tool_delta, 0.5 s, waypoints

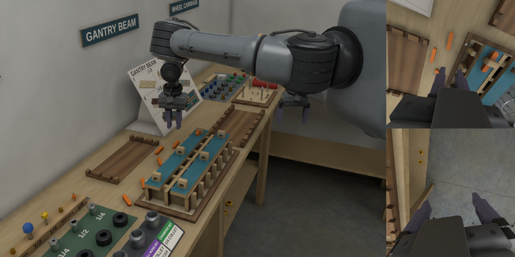R 409 652 1331, 0 100 0, 100 0 0, 94. L -75 579 1154, 0 100 0, 97 0 -25, 25. Base. Camera 1551, 0 46 89, 100 1 0

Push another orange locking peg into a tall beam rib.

R500500500 L572485553500500505500
